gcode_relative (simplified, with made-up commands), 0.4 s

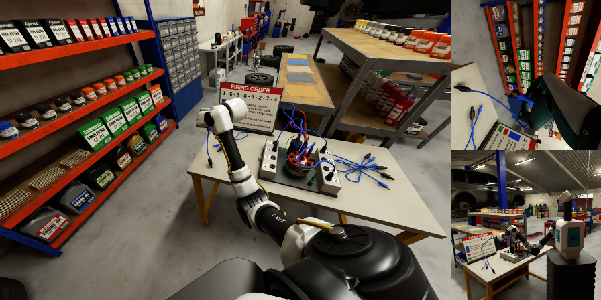R 611 -274 332, 60 -39 -70, 54 84 0, 3, tips 18 34 106, 18 58 108, 6 45 63, -10 43 56, -22 42 51. Base. Head -30 42. Camera 66 -45 725, 64 -37 -67, -50 -87 0

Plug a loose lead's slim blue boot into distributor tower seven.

G91 G1 X-0.4 Y0.0 Z0.3 A0.0 B0.0 C0.0 S0.0
M100 (base) -37.3 -28.8 -6.1
